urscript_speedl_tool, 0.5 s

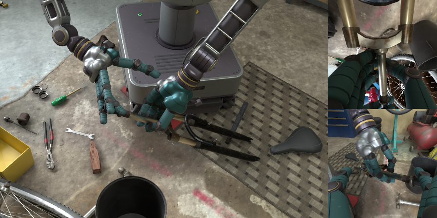R -31 983 917, 82 31 -49, -51 -2 -86, 202, tips 0 -116 232, 37 164 207, 0 116 233, -37 170 201. L 22 1101 850, -48 86 -18, 18 -10 -98, 0, tips 0 12 231, 37 -6 235, 0 -11 235, -37 -2 232. Camera 1402, 5 76 65, 100 -7 0

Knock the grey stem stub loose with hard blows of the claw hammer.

speedl(in_tool([0.032, -0.015, 0.020, -0.01, 0.31, 0.22]), a=5) # right
rq_move(0) # right
set_thumb([0.000, 0.013, -0.001]) # right
set_index([0.000, 0.000, 0.000]) # right
set_middle([0.000, -0.088, 0.048]) # right
set_ring([0.000, 0.003, -0.001]) # right
speedl(in_tool([0.000, 0.000, 0.000, 0.00, 0.00, 0.00]), a=5) # left
rq_move(255) # left
set_thumb([0.000, 0.000, 0.000]) # left
set_index([0.000, 0.000, 0.000]) # left
set_middle([0.000, 0.000, 0.000]) # left
set_ring([0.000, 0.000, 0.000]) # left
